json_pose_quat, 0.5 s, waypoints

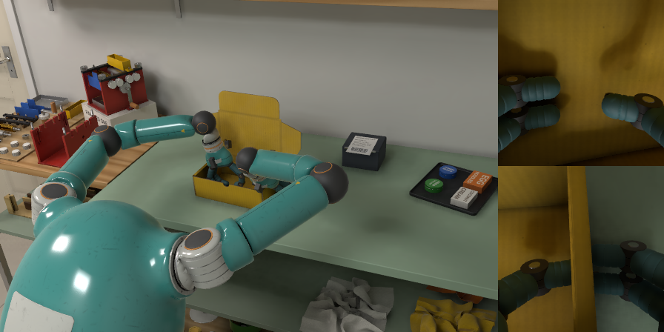R 617 -110 18, 63 3 -78, 4 -100 0, 5, tips 0 -9 127, 12 12 129, -12 13 129. L 589 31 9, 12 -25 -96, 5 -97 25, 29, tips 0 24 129, 12 -23 131, -12 -23 130. Base. Camera -652 -838 942, 73 47 -49, 51 -86 -7
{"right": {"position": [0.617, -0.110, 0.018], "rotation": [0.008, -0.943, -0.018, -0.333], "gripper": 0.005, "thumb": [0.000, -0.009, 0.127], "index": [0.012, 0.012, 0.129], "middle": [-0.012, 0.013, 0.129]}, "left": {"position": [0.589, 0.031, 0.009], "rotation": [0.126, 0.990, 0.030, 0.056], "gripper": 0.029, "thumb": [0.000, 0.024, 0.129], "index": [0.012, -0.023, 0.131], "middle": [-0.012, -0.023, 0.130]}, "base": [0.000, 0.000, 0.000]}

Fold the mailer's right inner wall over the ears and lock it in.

{"right": {"position": [0.621, -0.112, -0.002], "rotation": [0.007, -0.942, -0.018, -0.334], "gripper": 0.000, "thumb": [0.000, -0.004, 0.124], "index": [0.012, 0.006, 0.126], "middle": [-0.012, 0.007, 0.127]}, "left": {"position": [0.588, 0.031, -0.007], "rotation": [0.131, 0.989, 0.031, 0.054], "gripper": 0.037, "middle": [-0.012, -0.039, 0.139]}}
